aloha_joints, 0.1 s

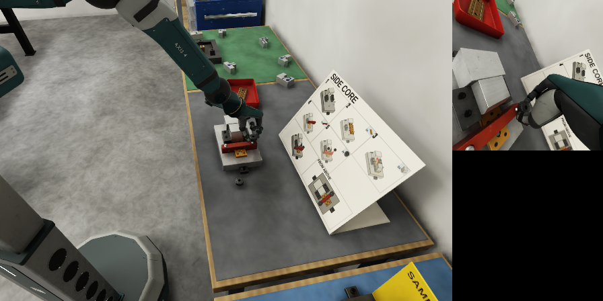R joints 60 83 65 -8 -23, 398 -588 83, -16 -18 -97, 74 -67 0, 11, tips 15 30 124, 16 67 125, 6 45 63. Torso joints 936. Base. Camera -272 -675 710, 67 18 -72, 26 -97 0
[1.050, 1.449, 1.140, -0.134, -0.399, 0.11, 0.015, 0.030, 0.124, 0.016, 0.067, 0.125, 0.006, 0.045, 0.063, 0.936, 0.000, 0.000, 0.000]

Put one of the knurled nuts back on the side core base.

[1.050, 1.462, 1.127, -0.134, -0.399, 0.00, 0.016, 0.041, 0.121, 0.017, 0.054, 0.122, 0.006, 0.045, 0.063, 0.936, 0.000, 0.000, 0.000]
